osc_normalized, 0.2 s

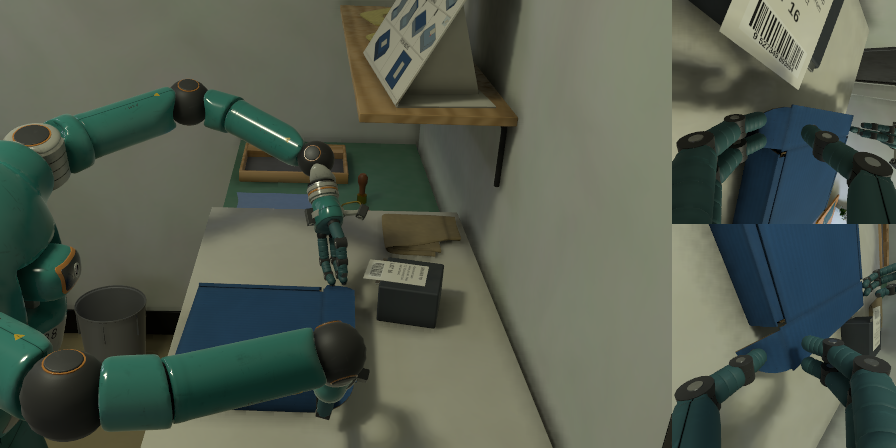R 607 -149 79, 0 71 -71, 23 69 69, 33, tips 0 -25 145, 12 25 147, -12 24 147. L 615 173 78, 23 -68 -70, 18 -67 72, 33, tips 0 25 146, 12 -25 147, -12 -25 146. Base. Camera 595 -1053 765, 1 90 -43, 100 1 4

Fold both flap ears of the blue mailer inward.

[-0.002, 0.009, -0.043, 0.000, 0.011, 0.000, 0.46, 0.000, 0.000, 0.000, 0.000, 0.000, 0.000, 0.000, 0.000, 0.000, -0.001, -0.009, -0.045, 0.000, 0.019, 0.000, 0.48, 0.000, 0.000, 0.000, 0.000, 0.000, 0.000, 0.000, 0.000, 0.000, 0.000, 0.000, 0.000]
